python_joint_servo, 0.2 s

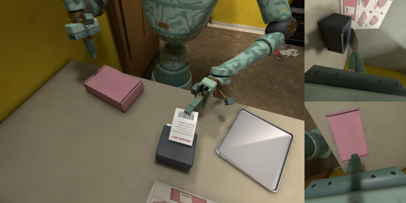R joints 45 21 -34 104 96 -136 6, 493 -130 191, 17 20 -96, 98 -2 17, 0. L joints -3 46 -26 104 94 25 23, 495 306 125, 98 -17 -10, 9 -3 100, 0. Torso joints 372. Base. Camera 775 358 546, -48 -35 -81, -55 84 -3
right.servo_j([0.777, 0.360, -0.590, 1.814, 1.677, -2.378, 0.107])
right.gripper.move(0.000)
left.servo_j([-0.061, 0.806, -0.449, 1.818, 1.647, 0.428, 0.395])
left.gripper.move(0.000)
torso.move(0.372)
base.move(0.000, 0.000, 0.000)

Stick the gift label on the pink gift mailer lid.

right.servo_j([0.778, 0.359, -0.589, 1.811, 1.675, -2.378, 0.104])
left.servo_j([-0.010, 0.888, -0.513, 1.926, 1.870, 0.386, 0.257])
